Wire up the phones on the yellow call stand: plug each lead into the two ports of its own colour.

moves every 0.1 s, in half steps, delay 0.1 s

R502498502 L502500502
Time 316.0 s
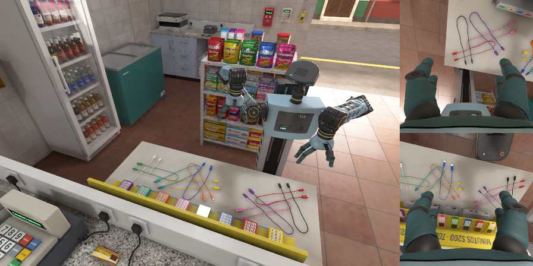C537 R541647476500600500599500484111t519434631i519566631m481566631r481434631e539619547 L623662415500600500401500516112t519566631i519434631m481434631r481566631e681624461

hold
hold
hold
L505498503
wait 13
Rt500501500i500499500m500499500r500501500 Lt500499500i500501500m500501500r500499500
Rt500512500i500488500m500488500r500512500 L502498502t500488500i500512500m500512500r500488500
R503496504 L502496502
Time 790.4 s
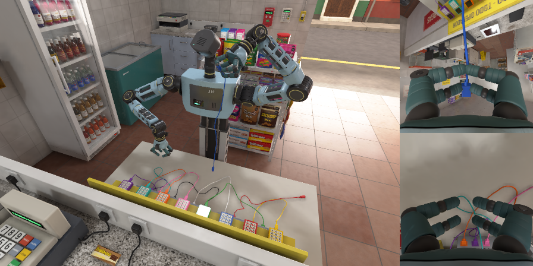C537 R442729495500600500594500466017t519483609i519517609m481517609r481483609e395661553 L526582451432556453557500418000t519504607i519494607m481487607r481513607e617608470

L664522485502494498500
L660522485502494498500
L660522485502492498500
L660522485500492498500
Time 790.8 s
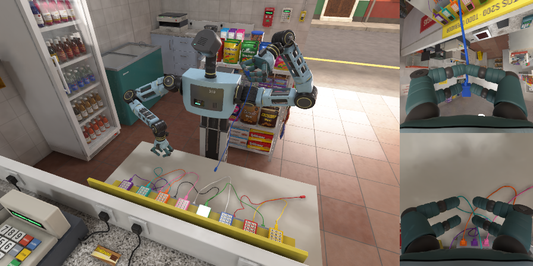C537 R442729495500600500594500466017t519483609i519517609m481517609r481483609e395661553 L552586448433556451560500420000t519504607i519494607m481487607r481513607e628622479

L662520487500492498500
L662520487
L662520485502494498500
L662522485502494498500e513534528
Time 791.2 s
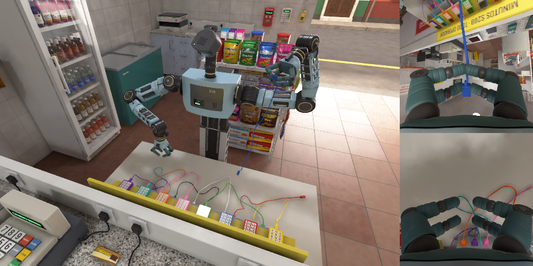C537 R442729495500600500594500466017t519483609i519517609m481517609r481483609e395661553 L578589445435556449562500422000t519504607i519494608m481487607r481513607e633632488

L652520487500492498500e510526521
L610516492e506516511
L560508497e503506506
Le502500500
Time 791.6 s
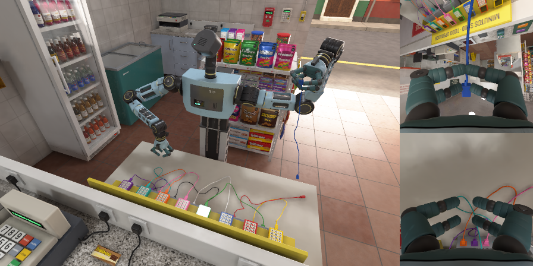C537 R443729495499600500594501466017t519483609i519517609m481517609r481483609e395661553 L601592442437556447564500424000t519504607i519494608m481487607r481513607e634635491

hold
L498498502
hold
hold
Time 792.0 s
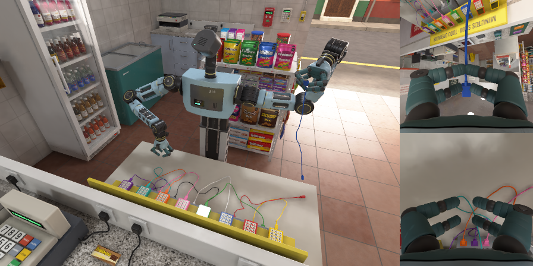C537 R442729495500600500594500466017t519483609i519517609m481517609r481483609e395661553 L602593442438557446565500424000t519504607i519494608m481487607r481513607e634635491

hold
hold
hold
hold
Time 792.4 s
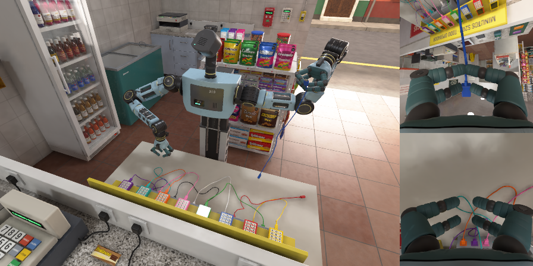C537 R442729495499600500594501466017t519483609i519517609m481517609r481483609e395661553 L602593442438557446565500424000t519504607i519494608m481487607r481513607e634635491

hold
hold
hold
hold
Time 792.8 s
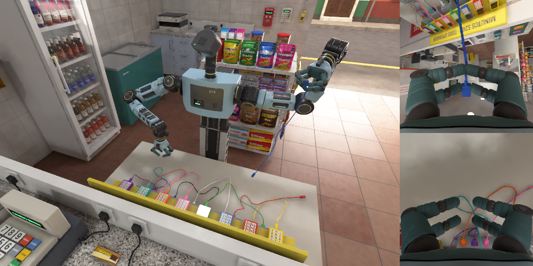C537 R442729495499600500594501466017t519483609i519517609m481517609r481483609e395661553 L602593442438557446565500424000t519504607i519494608m481487607r481513607e634635491

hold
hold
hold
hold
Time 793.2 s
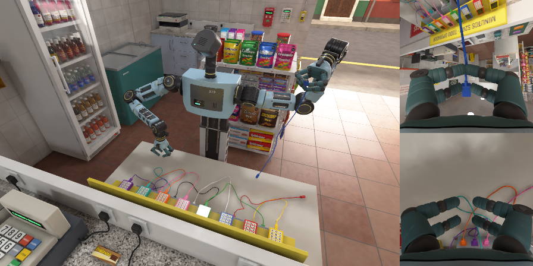C537 R442729495499600500594501466017t519483609i519517609m481517609r481483609e395661553 L602593442438557446565500424000t519504607i519494608m481487607r481513607e634635491

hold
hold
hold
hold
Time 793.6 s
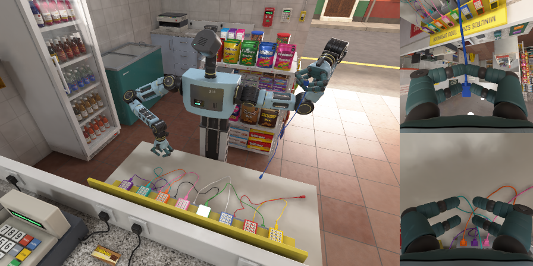C537 R442729495499600500594501466017t519483609i519517609m481517609r481483609e395661553 L602593442438557446565500424000t519504607i519494608m481487607r481513607e634635491

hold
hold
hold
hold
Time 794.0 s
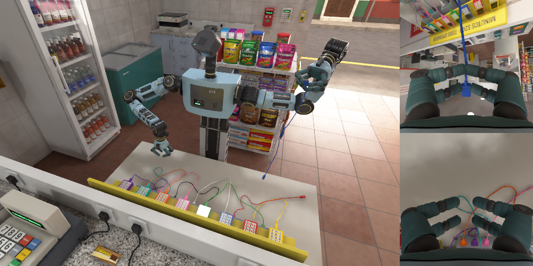C537 R442729495499600500594501466017t519483609i519517609m481517609r481483609e395661553 L602593442438557446565500424000t519504607i519494608m481487607r481513607e634635491

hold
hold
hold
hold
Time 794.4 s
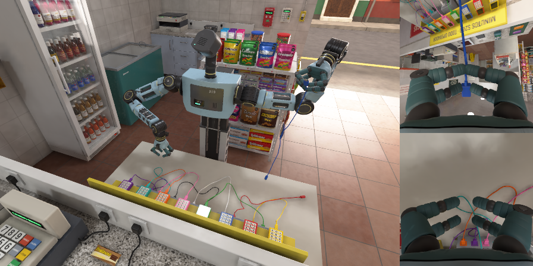C537 R442729495499600500594501466017t519483609i519517609m481517609r481483609e395661553 L602593442438557446565500424000t519504607i519494608m481487607r481513607e634635491

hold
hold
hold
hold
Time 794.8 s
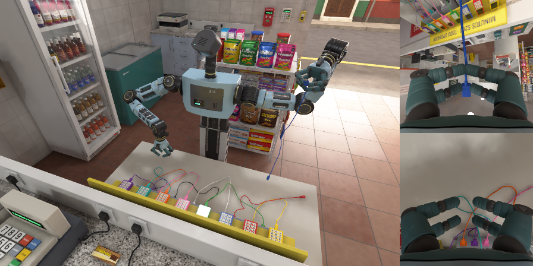C537 R442729495499600500594501466017t519483609i519517609m481517609r481483609e395661553 L602593442438557446565500424000t519504607i519494608m481487607r481513607e634635491

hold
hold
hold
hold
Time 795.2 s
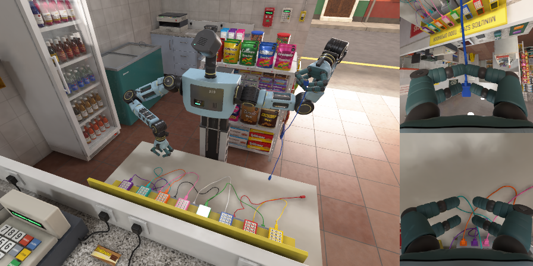C537 R442729495499600500594501466017t519483609i519517609m481517609r481483609e395661553 L602593442438557446565500424000t519504607i519494608m481487607r481513607e634635491

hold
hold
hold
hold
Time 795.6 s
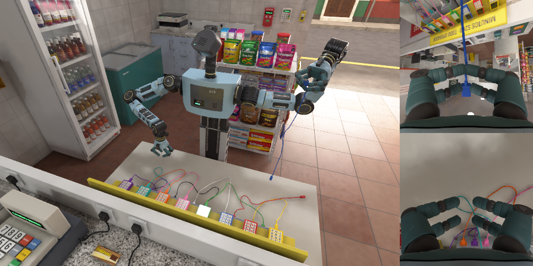C537 R442729495499600500594501466017t519483609i519517609m481517609r481483609e395661553 L602593442438557446565500424000t519504607i519494608m481487607r481513607e634635491

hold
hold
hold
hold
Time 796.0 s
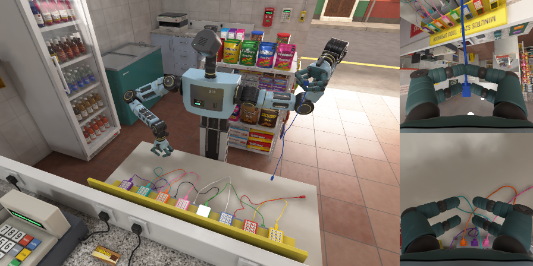C537 R442729495499600500594501466017t519483609i519517609m481517609r481483609e395661553 L602593442438557446565500424000t519504607i519494608m481487607r481513607e634635491

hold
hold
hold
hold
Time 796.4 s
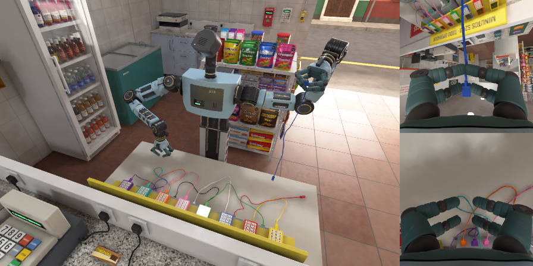C537 R442729495499600500594501466017t519483609i519517609m481517609r481483609e395661553 L602593442438557446565500424000t519504607i519494608m481487607r481513607e634635491

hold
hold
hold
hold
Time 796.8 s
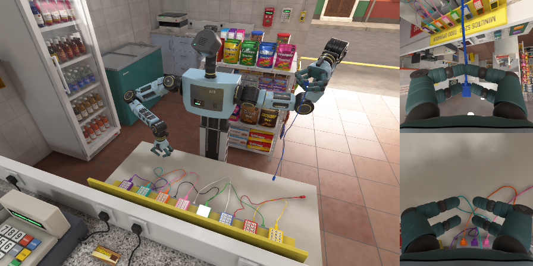C537 R442729495499600500594501466017t519483609i519517609m481517609r481483609e395661553 L602593442438557446565500424000t519504607i519494608m481487607r481513607e634635491

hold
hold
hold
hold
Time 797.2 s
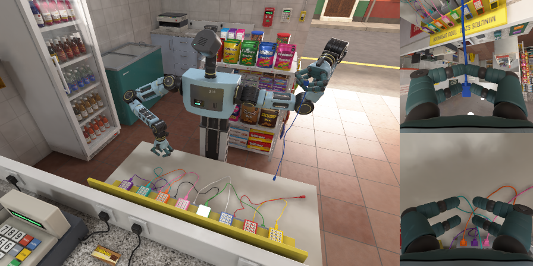C537 R442729495499600500594501466017t519483609i519517609m481517609r481483609e395661553 L602593442438557446565500424000t519504607i519494608m481487607r481513607e634635491

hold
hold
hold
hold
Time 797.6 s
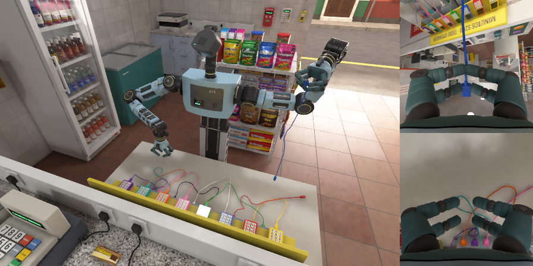C537 R442729495499600500594501466017t519483609i519517609m481517609r481483609e395661553 L602593442438557446565500424000t519504607i519494608m481487607r481513607e634635491

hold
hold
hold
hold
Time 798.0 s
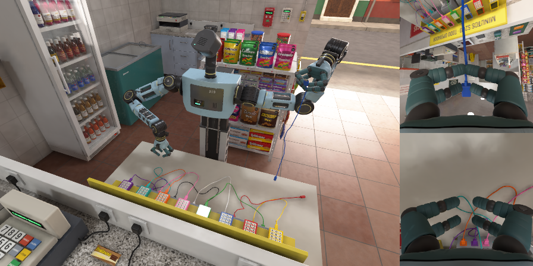C537 R442729495499600500594501466017t519483609i519517609m481517609r481483609e395661553 L602593442438557446565500424000t519504607i519494608m481487607r481513607e634635491

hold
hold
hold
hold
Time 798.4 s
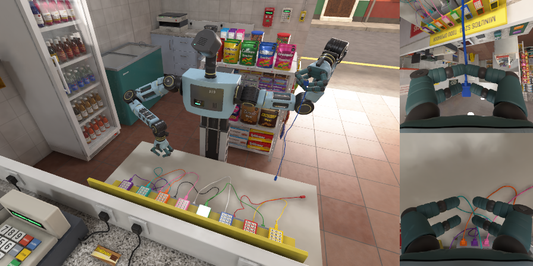C537 R442729495499600500594501466017t519483609i519517609m481517609r481483609e395661553 L602593442438557446565500424000t519504607i519494608m481487607r481513607e634635491

L500522502503500495500
L498550500507502493500
L493592497512500486500
L486622492515500481500e507560552
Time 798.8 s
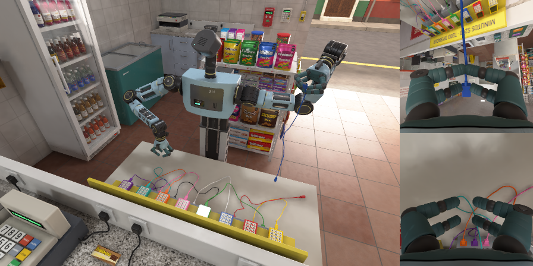C537 R442729495500600500594501466017t519483609i519517609m481517609r481483609e395661553 L602599441440561448565500424000t519504607i519494608m481487607r481513607e635638494

L472654483520498476500e504564558
L459672473526496473500e500556557
L445680463527494471500e499540549
L435682457529492468500e501520538
